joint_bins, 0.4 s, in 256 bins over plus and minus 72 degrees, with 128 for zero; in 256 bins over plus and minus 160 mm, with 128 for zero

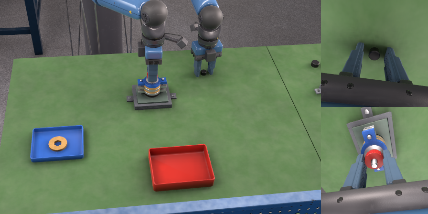R joints -9 3 96 0 -99 132, 449 -155 108, 0 0 -100, 84 -54 0, 33. L joints -21 9 71 0 -80 2, 451 70 13, 0 0 -100, 34 94 0, 40. Torso joints 816. Base. Camera 1344 -830 1059, -56 45 -70, 60 80 4

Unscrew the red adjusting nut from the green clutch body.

128 128 127 129 128 54 0 128 126 143 128 115 110 108 128 128 128 128
